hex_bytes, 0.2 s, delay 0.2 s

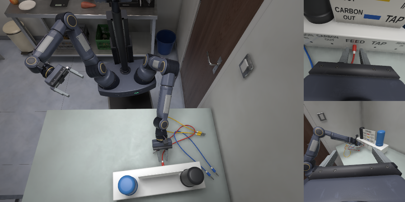R -363 741 475, 89 18 -41, -43 8 -90, 110. L 106 1055 173, 9 63 -77, -99 -1 -12, 31. Base. Camera 1130, 3 88 47, 100 -4 0

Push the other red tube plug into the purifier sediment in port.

8017FF8068008008000007D07EC7206BE886921B72800800800
